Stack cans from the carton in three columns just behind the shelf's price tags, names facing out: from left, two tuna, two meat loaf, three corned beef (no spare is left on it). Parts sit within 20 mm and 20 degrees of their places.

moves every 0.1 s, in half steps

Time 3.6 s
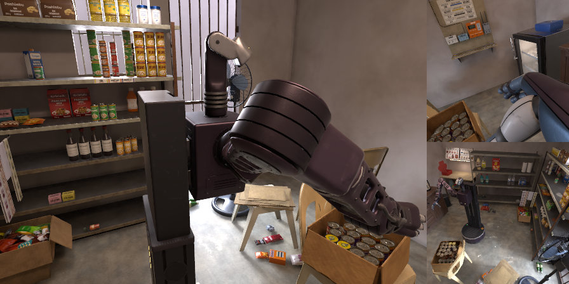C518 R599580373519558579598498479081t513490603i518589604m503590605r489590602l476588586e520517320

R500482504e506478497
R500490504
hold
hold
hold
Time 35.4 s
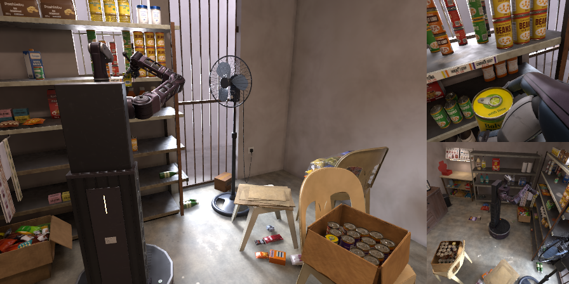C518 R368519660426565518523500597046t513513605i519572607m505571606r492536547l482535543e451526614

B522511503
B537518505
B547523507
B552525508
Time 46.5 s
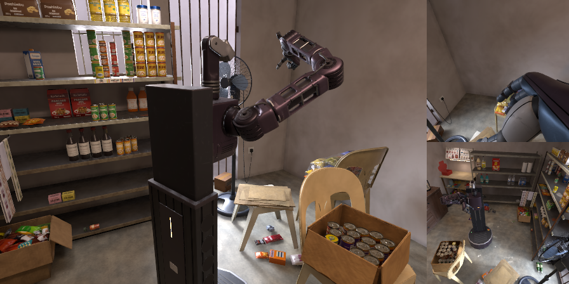C518 R592505562470565569592500540039t513504604i513574605m505537562r492533555l482532550e599508467

B490469472
B492474477
B494479482
B496485487
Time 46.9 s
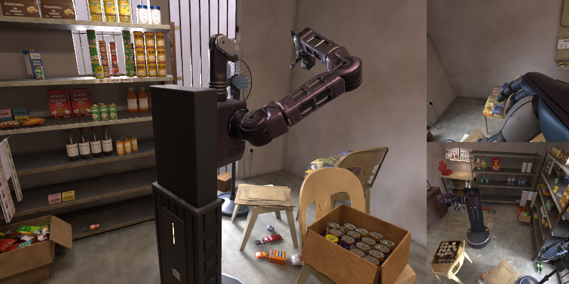C518 R601505547474565571594500534039t513504604i513574605m505537562r492533555l482532550e604508450

B498491492
hold
hold
hold
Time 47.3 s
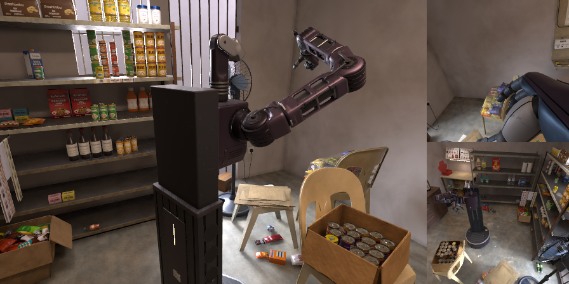C518 R603505544475566571594500533039t513504604i513574605m505537562r492533555l482532550e605508446

hold
hold
hold
R498502502500498498500
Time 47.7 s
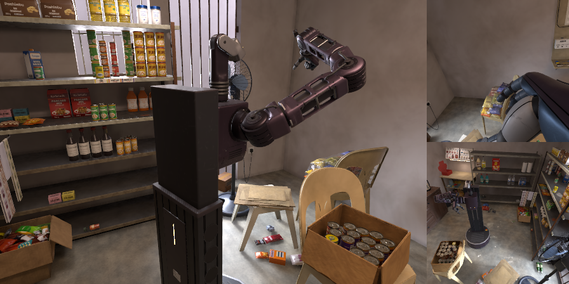C518 R604505544475565571594500533039t513504604i513574605m505537562r492533555l482532550e605509446

R499510506498496498500
R503520508494490497500e511518507
R507530509492486495500e515528513
R511540513489480491500e519538516
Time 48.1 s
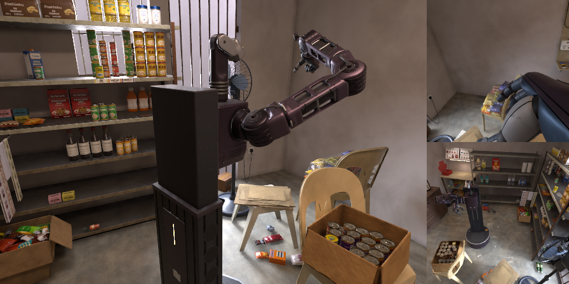C518 R604508545473568568592499538039t513504604i513574605m505537562r492533555l482532550e606511447

R515550515489476489500e522548518
R517562515487472487500e526558520
R521572512487468485500e526566520
R527582512486466483500e526578518
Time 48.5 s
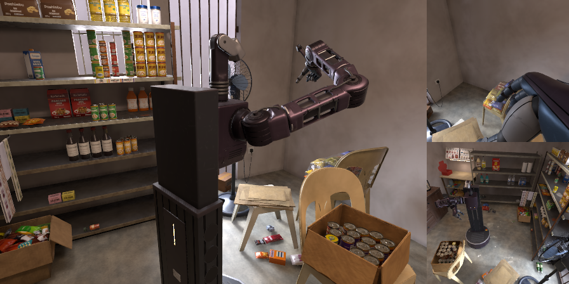C518 R609522547467577554582495557039t513504604i513574605m505537562r492533555l482532550e611521451

R533596509486462483500e525592514
R537606505488460483500e521596514
R540618499490458483500e518606504
R543628490492458481500
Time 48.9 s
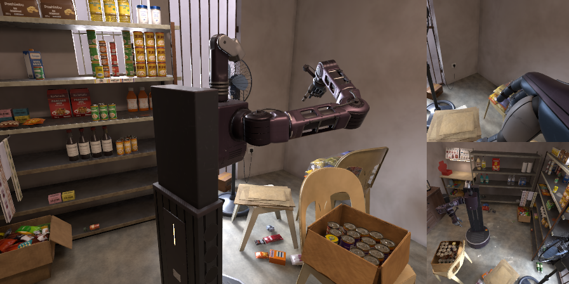C518 R616543547463584539564492576039t513504604i513574605m505537562r492533555l482532550e615539453

R547638482492458479500
R546648474494460478500e497624490
R547656464494460478500e487640491
R544668452496462478500e480638482
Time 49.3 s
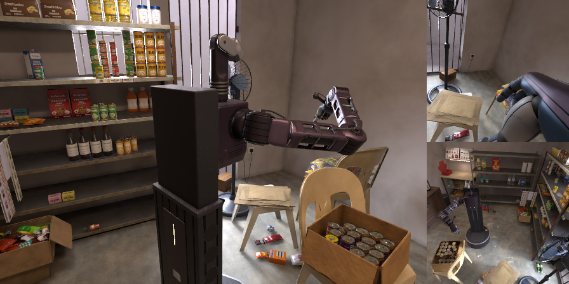C518 R624567542466590528544489589039t513504604i513574605m505537562r492533555l482532550e615561451

R543672440496462476500e473618462
R536674427496466476500e466610455
R529674417496466476500e460602451
R522674406496468478500e453594444
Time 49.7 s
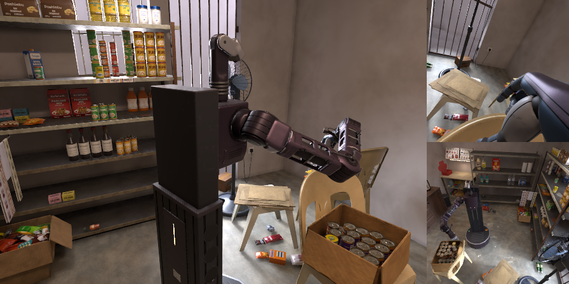C518 R633604527475595517517487598039t513504604i513574605m505537562r492533555l482532550e609583443

R515668398494470478500e449584440
R507658391494472478500e448572438
R500648386492474479500e448560438
R494636384492474481500e448550438
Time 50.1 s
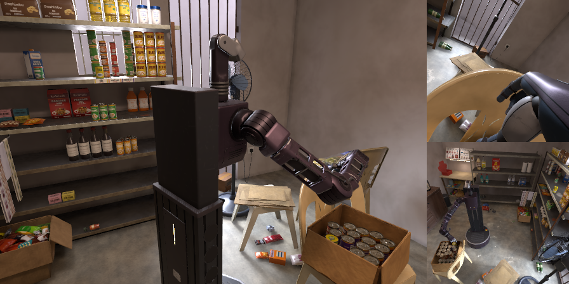C518 R634634505486598510498489599039t513504604i513574605m505537562r492533555l482532550e599597432

R488624385490476481500e449542442
R484606391492478483500e453534446
R483590397491480485500e456524452
R482574409493482489500e462518459
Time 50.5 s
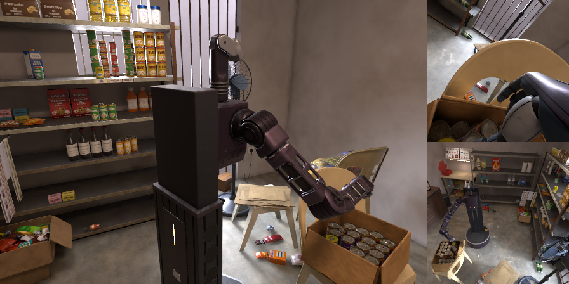C518 R632654485495600504483495598039t513504604i513574605m505537562r492533555l482532550e589604422

R483560421493484491500e469512465
R484546437493488493500e475510472
R490532453495492494500
R492520473496494496500
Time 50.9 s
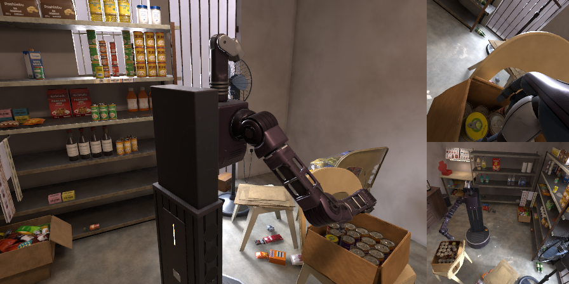C518 R629663473499600501476499597039t513504604i513574605m505537562r492533555l482532550e584606416

R495508488
hold
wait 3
R500500500
R502500500
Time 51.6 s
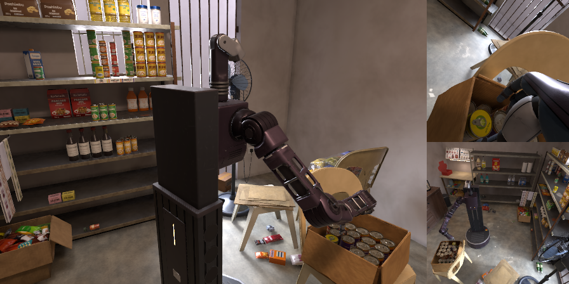C518 R629663472500600500475500597039t513504604i513574605m505537562r492533555l482532550e584606415

hold
hold
hold
R503520514e507500513
R506540526502500498500e513504531
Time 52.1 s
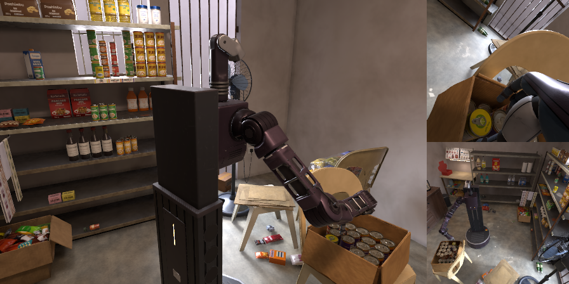C518 R629664472500600500475500597039t513504604i513574605m505537562r492533555l482532550e584606416

R509556533
R507554532
R504548522
R501544512
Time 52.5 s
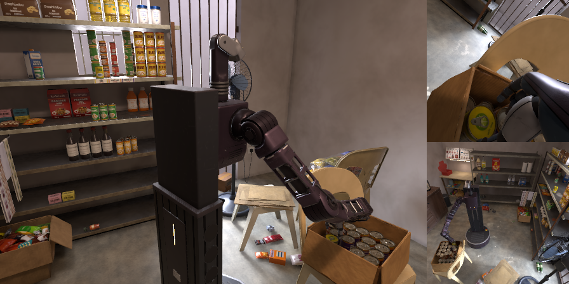C518 R631675478500600501475499597039t513504604i513574605m505537562r492533555l482532550e586608425

R500538502
R498536500
R500534500
R498532502
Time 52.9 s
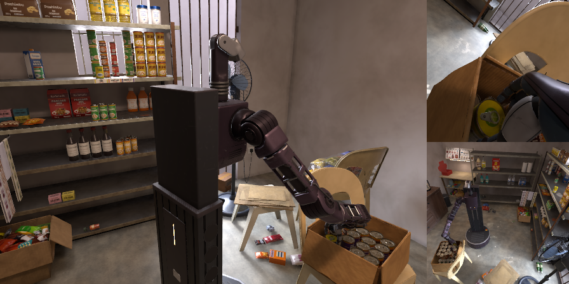C518 R631682478500600501475499597039t513504604i513574605m505537562r492533555l482532550e586609431

R498520502
R498508500
hold
Rt500505500i500495500
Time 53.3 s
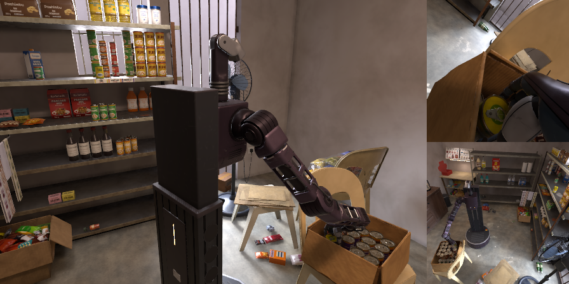C518 R631685478500600501475499597039t513504604i513574605m505537562r492533555l482532550e587609433

hold
Rt500505500i500495500
Rt500504500i500499500
Ri500495500
Rt501515499i501483498m500500498r500501498l500501498
Rt501526496i502472495m500500497r500500497l501500498
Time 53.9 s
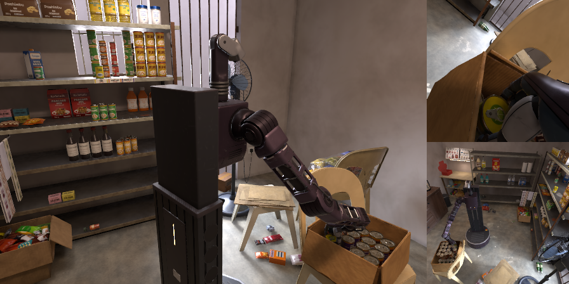C518 R631685478500600501475500597032t513509604i513569605m505537561r492534555l482533550e587609433

Rt502530494i503470493l501500498
R498496500t502532492i503469492m500500497r500500498l501500498
R500478500i504470492r500500498
R500452500m500500497r500500498l500500498
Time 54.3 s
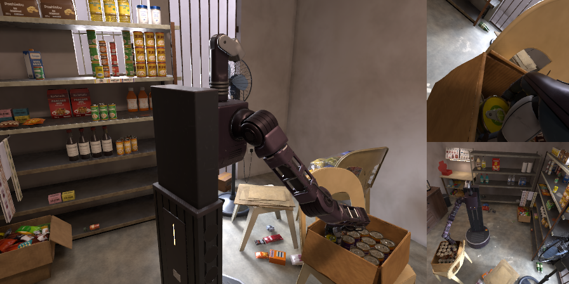C518 R631684478500600500475500597030t513510605i511568605m505537558r492534552l483533547e586609432

R500418502r500500498l500500498
R498396500
R498390500m500500498r500500498l500501498
R498400500e516468448
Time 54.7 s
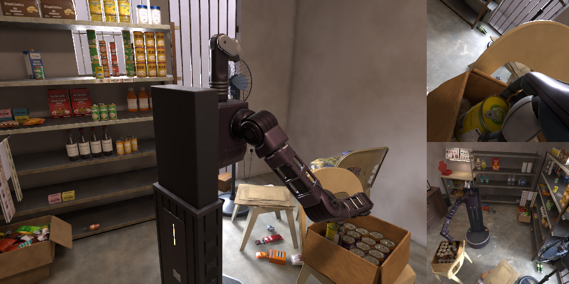C518 R631669478501600500475500597030t512510605i514568606m505537556r492534550l482533545e586606421

R498436500e513474469
R498470500t504531492m500501498r500501499l500501499e509484485
hold
hold
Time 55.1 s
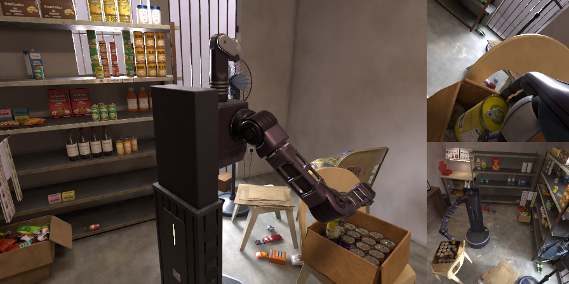C518 R631659478501600500475500597030t513510605i514568606m505538553r492534548l482535544e588603417

R504498496500520500500
R507498489500542500500r499501499l500501499
R511500485500560500500
R511500483500568500500
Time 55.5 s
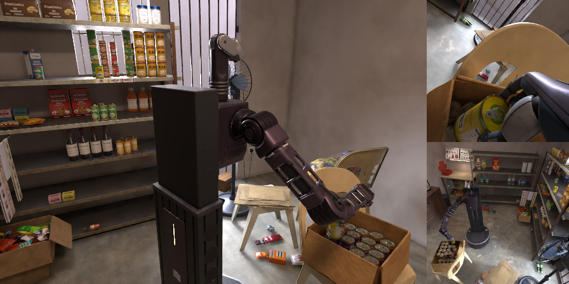C518 R633659476500600500496500600031t513510605i514568606m505538553r491535547l482535543e585604413

R511500483500570500500
R511498483500572500500
R511498483500572500500
R513498483500572500500e453530496
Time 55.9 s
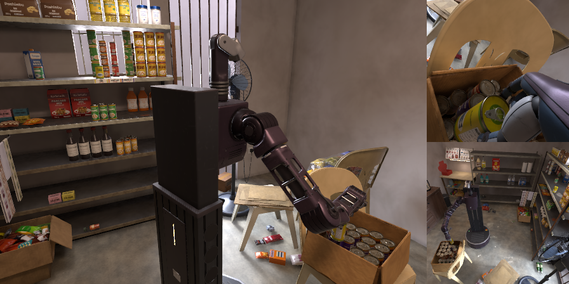C518 R635659473500600500541500591031t513510605i514568606m505538553r491535547l482536543e578606408

R513500483500572500500
R513500483500572500500
R513500483500572500500
R513500483498572500500
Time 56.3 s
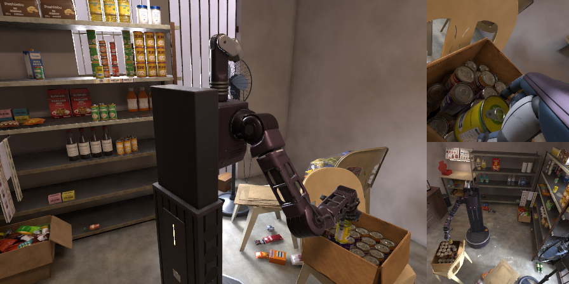C518 R637659469500600501578500563031t513510605i514568606m505538553r491535547l482536543e569613411

R513500483498572500500
R513498483498572498500
R511500483498570498500
R511500483498570500500t505531492r500501500
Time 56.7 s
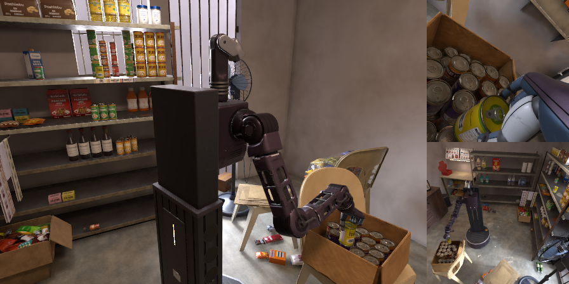C518 R640659466500600500598500521031t513510605i514568606m505538553r491535547l482536543e562620421

R511500485500572500500
R513500485500572500500
R513500485498572500500
R513500485498572502500
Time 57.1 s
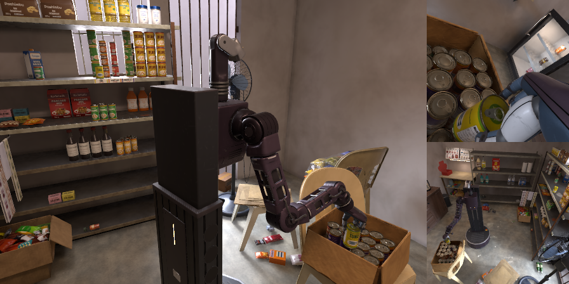C518 R643659462500600501597500475031t516510605i514568605m505538553r491536547l482536543e560623435

R513498485498572500500t501531492e505500598
R513498485500570500500e502494620
R511500485500570500500e507484630
R507502487500566502500e518474615
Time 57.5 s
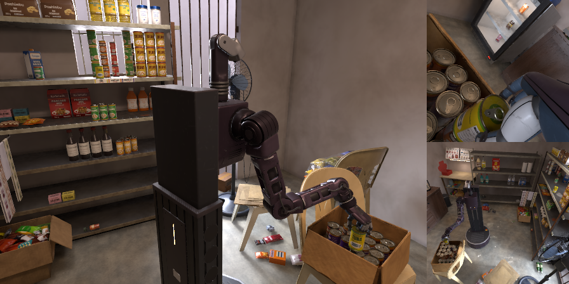C518 R645659458501600501575500434031t515510605i514568605m505538553r491536547l482536543e561623455

R505506494498550502500e523474578
R504508498498534502500
R500512500
R498516500500506500500t500524495i501476495
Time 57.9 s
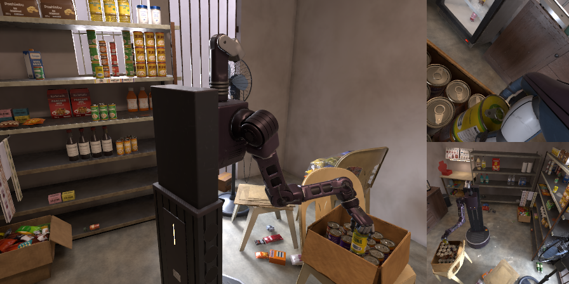C518 R646661457500600500556500417031t515510605i514568605m505538553r491536547l482536543e565619465

Rt500508499i500492499
R498506502t500499500i500501500
Rt501497500i501503500
Rt501495500i501505500
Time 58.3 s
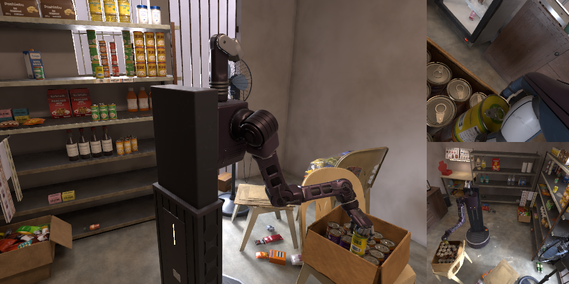C518 R646663457500600500555500417034t515507604i514570605m505538553r491536547l482536543e565619465

Rt499491500i500509500m500499504r500498502l500498502
Rt498494500i499508500m500500505r500497503l501497503
Rt498497500i499502500m500500505r500499505l500499503
Rt498501500m500500505r500500504l500500502
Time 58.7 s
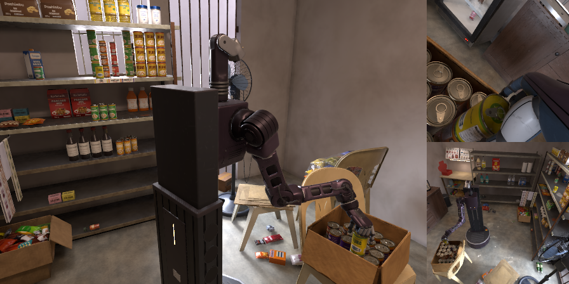C518 R646663457500600500555500417045t514500605i513579605m505537557r492534550l482533545e565619465

Rm500499504r500500503l500500502
R498494500t499495500i499505500m500499504r500499503l500500503
R500470500r500500502e497496514
R498446498502496496500t500495500i500505500r500500502e490494527
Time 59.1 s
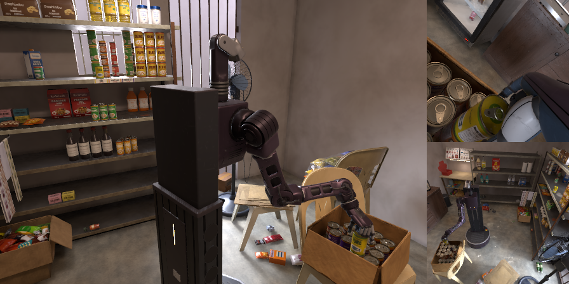C518 R646662457500600500556500417049t513497605i512582606m505536562r492533554l482533548e565619466

R497450490511484485500e472510498
R494468482520470474500l501500501e451532444
R494490474529460467500l501499501e441542401
R496496474535454467500e442536387
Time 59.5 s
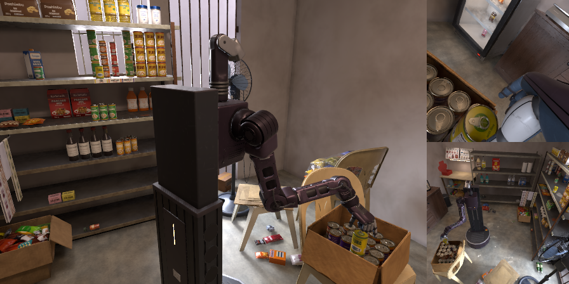C518 R646655454513598512568500427052t513495605i513583606m505536562r492533555l482533550e557623459

R498500474539454468500e450524382
R498500474544454470500e457512375
R498500474546454472500
R500500474548454476500
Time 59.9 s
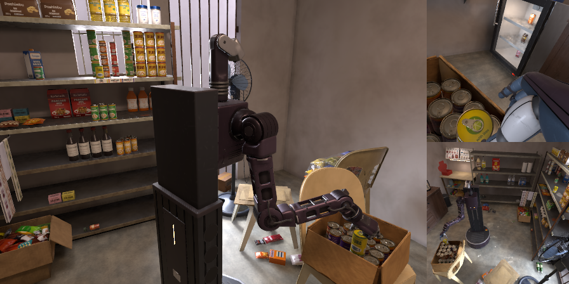C518 R646655451523588542587501451052t513495605i513583606m505536563r492533555l482533550e549626437

R500504472546456480500
R501510470547458484500
R503520462543460490500e531460399
R504530451542464494500e546472450
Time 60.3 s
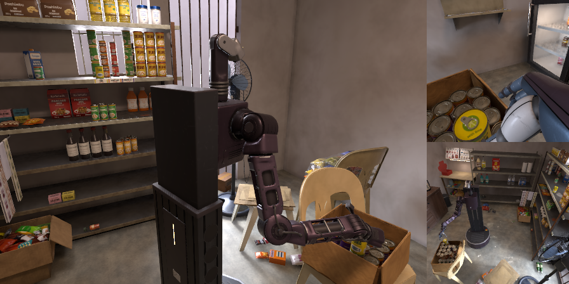C518 R646656446516569571597501477052t513495605i513583606m505536563r492533555l482533550e550620414

R506536449540466495500e562484493
R506538453538468495500
R507530461532474495500
R504516478520484498500
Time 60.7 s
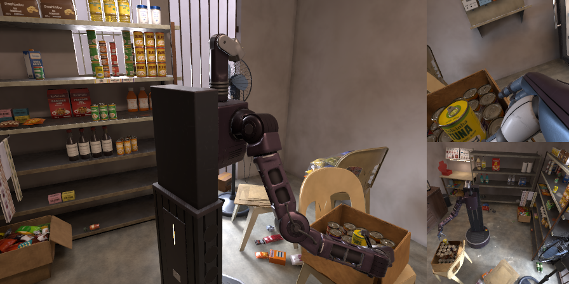C518 R647662438501549587600501498052t513495605i513583606m505536563r492533555l482533550e563617413

R499506492508494499500
hold
hold
hold
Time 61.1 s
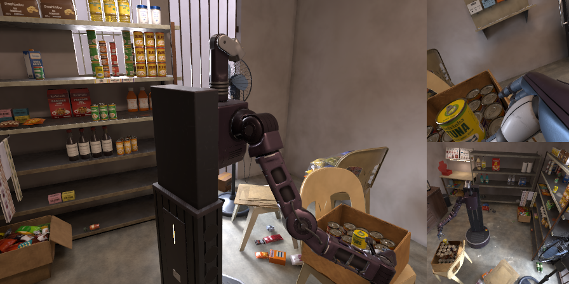C518 R647663437499546589600500501052t513495605i513583606m505536563r492533555l482533550e567615414

Rt500499500i500501500m500500501
Rt500498500i502503500m499502513
Rt500496499i505504499m499513530
Rt500496499i506504499m499540539
Rt500496499i505505499m501550529
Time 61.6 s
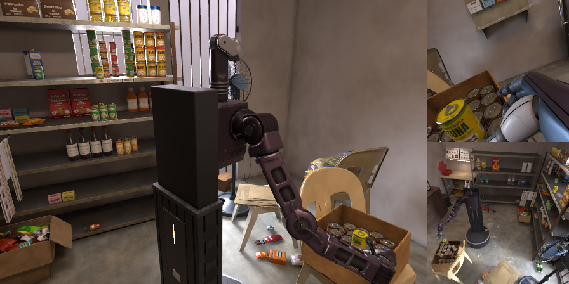C518 R647663437499546589600500501058t513492604i516585606m504542585r492533555l482533550e567615414

Rm501536512
Rm501520501
hold
Rt500502501i500497501m500500499
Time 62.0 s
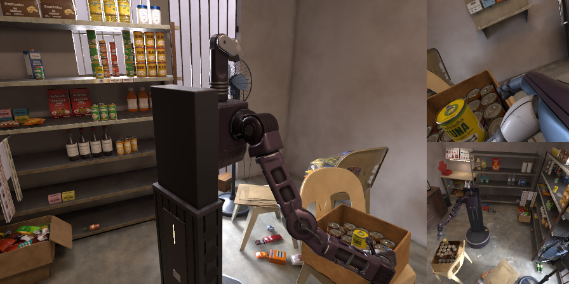C518 R647663437499546589600500501081t513489603i520589604m505587606r492533555l482533550e567615414

R500504524t500505502i500495502m500497500
R499512554t500501500i500497501m500499500
R499516576500500498500t500506502i500496501m500496501
R499516580t499500500i500500499m500499500
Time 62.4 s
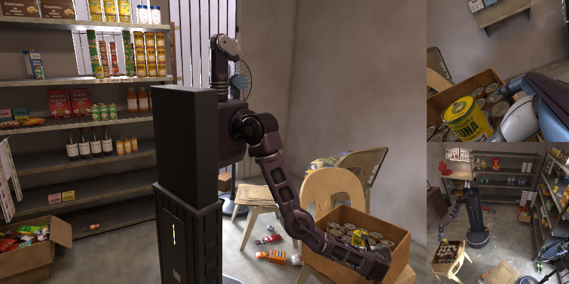C518 R647665444499546589600500501079t513493604i520584606m505586605r492533555l482533550e566617418

R498512572
R497508560t500501500m500499500
R498504542t500505500i500501499m500495500
Ri500501499
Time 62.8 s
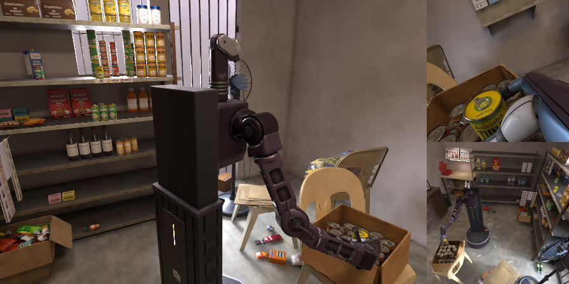C518 R647667456499546589600500501074t513496605i520581607m505583606r492533555l482533550e565620424

Rt500504500i500501499m500496500
Rt500504500i501503499m500495500
Rt500504500i501503498
Rt500504500i500508498m500495500
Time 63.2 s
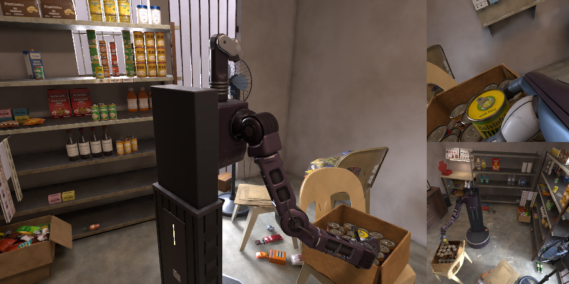C518 R647667457499546589600500501064t512501605i520579607m505577605r492533555l482533550e565620424

Rt500504500i500508498m500495500
Rt500504500m500495500
Rt500504500m500495500
Rt500504500m500495500
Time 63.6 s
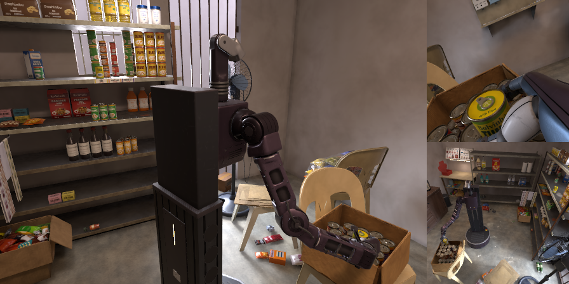C518 R647667457499546589600500501060t513506605i520587605m505570606r492533555l482533550e565620424

Rt500504500m500495500
Rt500504500m500500499
Rt500506500i500497501m500496499
Rt501518498i500491502m500490498r500500498l500500498
Rt502528495i499485503m500484497
Rt502528494i499487502m500484496r500500497l501500498
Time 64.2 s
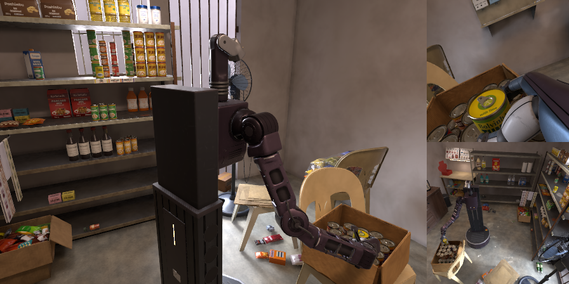C518 R647667457499546589600500501050t513511605i520578607m505570605r492533554l482533548e565620424

R500480502t501527494i499489501m500480495l501500498
R498456502t501527493i500492500m500477494r500500498
R497420508500498500500i500494500r500500498l500500498
R493390517t501527493r500500498l500500498
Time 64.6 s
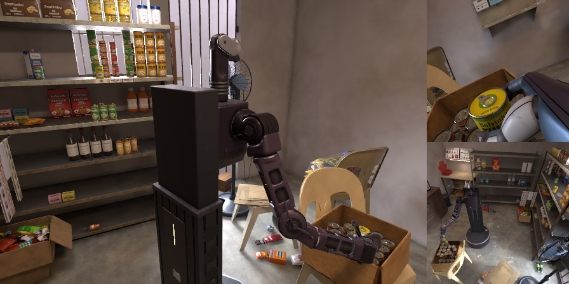C518 R647660457499546589600500501046t513513605i519572608m506571606r492533552l483533546e561620421

R486378545500494500500
R477380578500492500500i500496500r500500498l500501498
R471390603502490500500
R468392611502490500500
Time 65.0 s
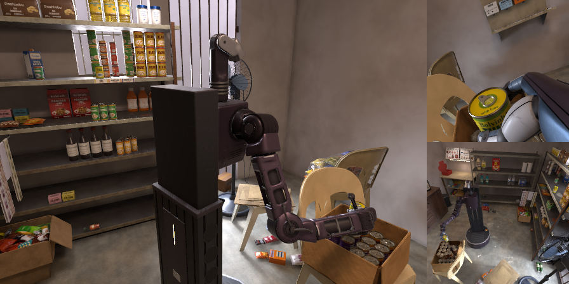C518 R644641466496547588600500505046t513513605i519572608m506571606r492533550l482533544e557620416

R468394613502488500500r500501499l500501499
R466396611502488500500
R465396609502490500500e533506551
R463394608502490500500e538504563
